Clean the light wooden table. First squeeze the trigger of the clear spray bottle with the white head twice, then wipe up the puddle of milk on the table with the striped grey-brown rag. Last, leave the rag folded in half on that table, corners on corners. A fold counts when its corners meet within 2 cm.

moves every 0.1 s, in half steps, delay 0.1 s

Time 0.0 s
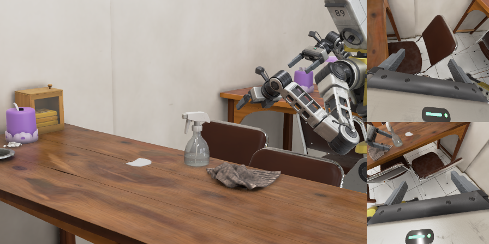C512 R624575878423555468456490589110e706582943 L565600790465555576591503541110e636617729

hold
L496500496
L485498481498494500500
L469494454496486500500
L451490421496480500500
L438484394496474498500
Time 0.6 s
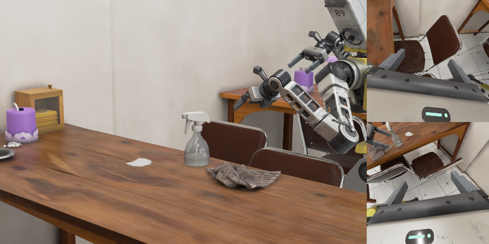C512 R624575878423555468456490589110e706582943 L562600785461556573589503545110e635616728

L435478376496468498500
L442472366496466498500
L450470363498468498500
L462470371500470498500
L473474390502474498500e483480491
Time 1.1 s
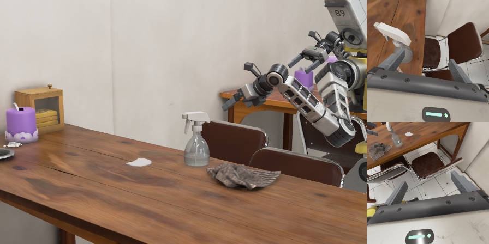C512 R624575878423555468456490589110e706582943 L545593750443559558573502569110e631609724

L483480415502478498500e484486495
L491486443502486498500e490490497
L496492472
L499498490500496500500
hold
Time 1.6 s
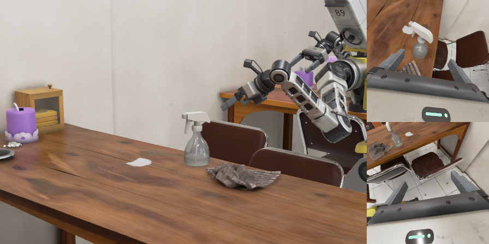C512 R624575878423555468456490589110e706582943 L542589733437559551563500578110e627605722

hold
hold
L490508499502504500490
L476518499502510502500
L454532497504520504500
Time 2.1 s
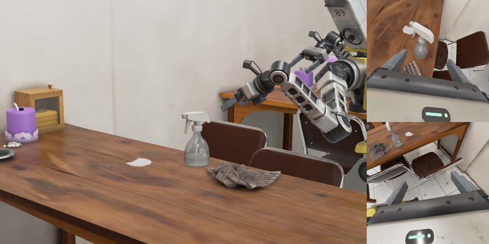C512 R624575878423555468456490589110e706582943 L540590733438558552564500577100e627605723

L438544496508528506500
L426552495509532509500
L424554497507532508500
L427560510509526509500
L434568524511520509500
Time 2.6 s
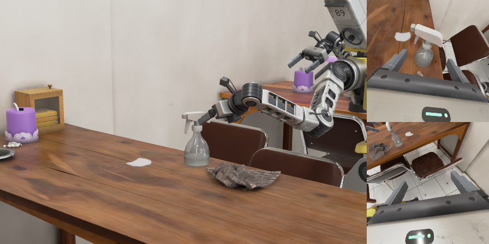C512 R624575878423555468456490589110e706582943 L523602733450550571582500558100e612601725

L448564539511510509500
L459550550509502509500
L465534554506500504500
L467518554504500502500
L471508546
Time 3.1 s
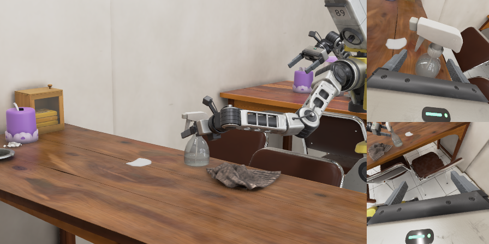C512 R624575878423555468456490589110e706582943 L510616744453541578586500552100e602603731

L480506533
L489502519
hold
hold
hold
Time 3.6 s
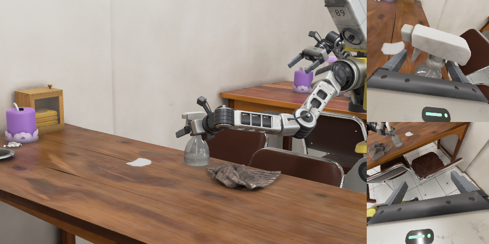C512 R624575878423555468456490589110e706582943 L507617751453541578586500552100e600604733

L500500500500500500460
L500500500500500500460
L500500500500500500460
L500500500500500500475
hold
